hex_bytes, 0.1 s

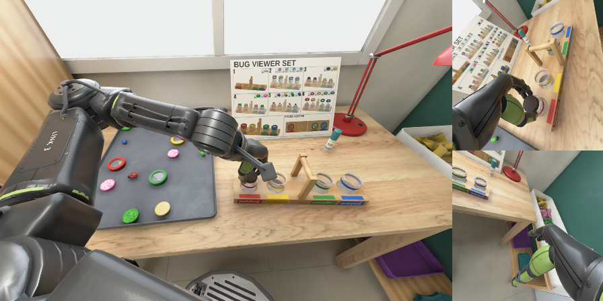R 497 273 -75, 0 100 0, 47 0 88, 96, tips 15 -12 123, 21 106 124, 4 106 125, -13 107 122, -28 104 102. L 68 369 278, 0 100 1, -73 1 -68, 34, tips 16 -20 124, 24 -69 126, 6 -69 125, -10 -43 56, -22 -42 51. Base. Head 20 45. Camera 1192, 0 70 71, 100 0 0

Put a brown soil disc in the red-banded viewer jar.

8008008008008008000008008008008008008008008008008008008008008008007FB7FE7ED8008008009447FF8198018037D98008007DA7FE800800800800800800800800800800800
